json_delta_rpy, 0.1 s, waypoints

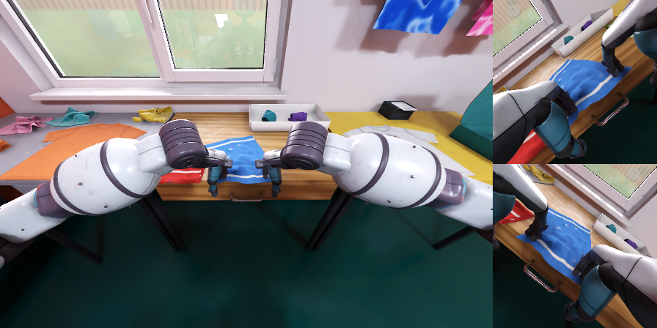R 653 -87 783, -6 0 -100, 99 16 -6, 67, tips 21 15 153, 30 102 155, 6 101 155. L 653 99 785, -6 1 -100, -98 17 7, 65, tips 21 -15 153, 30 -101 154, 6 -101 154. Base. Head 0 42. Camera 265 0 1220, 74 0 -67, 0 -100 0

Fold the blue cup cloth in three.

{"right": {"position": {"x": -0.7, "y": -1.1, "z": -1.8}, "rotation": {"roll": -0.4, "pitch": 0.6, "yaw": 0.6}, "grip": 0.55, "thumb": {"thumb_x": 0.1, "thumb_y": 0.1, "thumb_z": 0.0}, "index": {"index_x": -0.2, "index_y": -1.7, "index_z": -0.1}, "middle": {"middle_x": 0.0, "middle_y": 0.1, "middle_z": 0.3}}, "left": {"position": {"x": -0.7, "y": -1.2, "z": -1.9}, "rotation": {"roll": 0.0, "pitch": 0.5, "yaw": 0.0}, "thumb": {"thumb_x": 0.1, "thumb_y": -0.1, "thumb_z": 0.0}, "index": {"index_x": 0.0, "index_y": -0.2, "index_z": 0.0}, "middle": {"middle_x": -0.6, "middle_y": -0.2, "middle_z": -0.2}}, "base": {"forward": 0.0, "left": -0.3, "turn_left": 0.0}, "head": {"pan": -0.3, "tilt": 0.2}}
